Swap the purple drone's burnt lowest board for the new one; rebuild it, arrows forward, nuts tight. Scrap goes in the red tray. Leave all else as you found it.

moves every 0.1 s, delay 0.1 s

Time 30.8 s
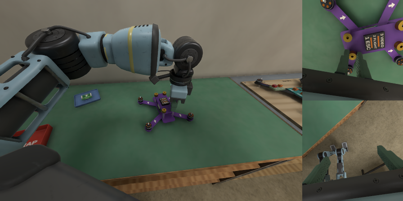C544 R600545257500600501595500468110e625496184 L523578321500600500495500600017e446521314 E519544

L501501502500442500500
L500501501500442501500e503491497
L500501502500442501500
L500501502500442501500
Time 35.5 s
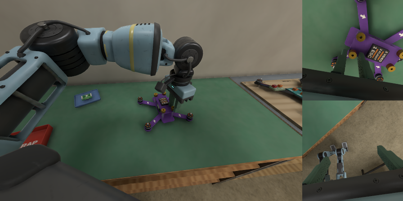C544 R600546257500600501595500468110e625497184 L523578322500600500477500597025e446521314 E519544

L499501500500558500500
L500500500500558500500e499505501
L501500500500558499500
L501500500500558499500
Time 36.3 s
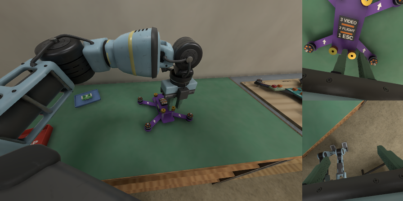C544 R600546257500600501595500468110e625497184 L523579322500600500600500507025e446527316 E519544

L499501500500558500500
L500500500501558499500e500504501
L500500500500558499500
L500499500500558500500
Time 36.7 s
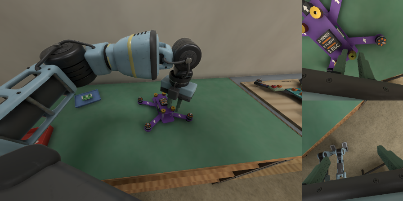C544 R600547257500600501595500468110e626497184 L523579322500600500570500429025e446530316 E519544

L500500500500545500500
L500501500500522500500
L500500500
hold
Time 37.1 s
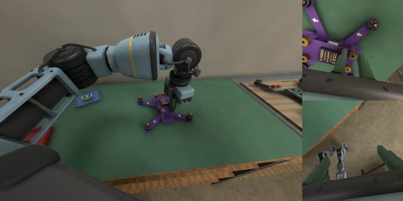C544 R600547257500600501595500468110e626497184 L523579322500600500536500407025e447532316 E519544

hold
L500500500500500500489
hold
hold
L500500500500500500495
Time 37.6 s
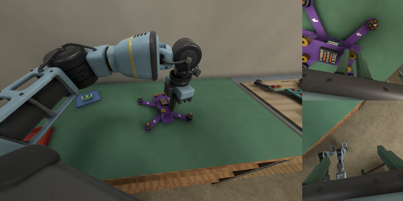C544 R600547257500600501595500468110e626497184 L523579322500600500536500407017e447532316 E519544

L500500500500487500500
L500500500500464500500e500494500
L500500500500448500500
L500500500500443501500
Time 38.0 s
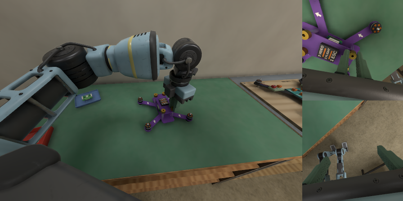C544 R600547257500600501595500468110e626497184 L523579322500600500565500424017e446530316 E519544

L500500500500442501500
L500501500500442501500e501494499
L501501500500442500500
L501501499500442500500
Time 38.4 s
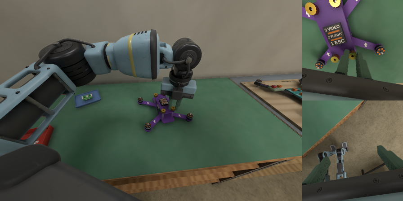C544 R600547257500600501595500468110e626497184 L523580322500600500600500500017e446528316 E519544

L501501499500442500500e499491498
L501501499500442500500
L501501500500442501500
L502501500499442501500
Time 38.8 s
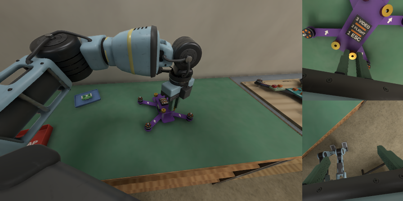C544 R600545257500600501595500468110e625497184 L522578322500600500564500577017e446523315 E519544

L502501500500442500500
L501501500500442500500
L501501500500442500500e500492498
L501501500500442500500
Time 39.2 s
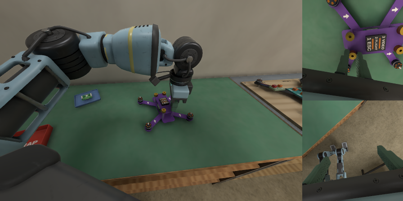C544 R600546257500600501595500468110e625497184 L523578322500600500484500599017e446521314 E519544

L501501501500442501500
L501501501500443501500e502491497
L501501501500442500500
L500501501500442500500
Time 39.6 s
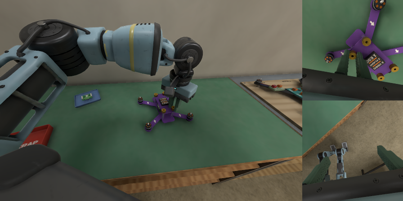C544 R600546257500600501595500468110e625497184 L523578322500600500415500552016e447518313 E519544

L500501501500442500500e502489496
L500501501500442501500
L500502501500442501500
L500502501500442501500
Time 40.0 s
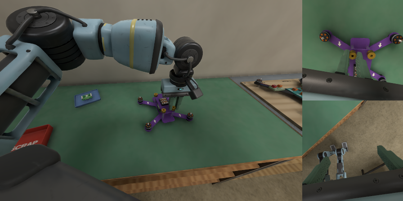C544 R600546257500600501595500468110e625497184 L523578322500600500405500468016e447513311 E519544

L500502500500442501500e504487494
L500502500500442501500
L499502500500455501500
L499502500500478500500
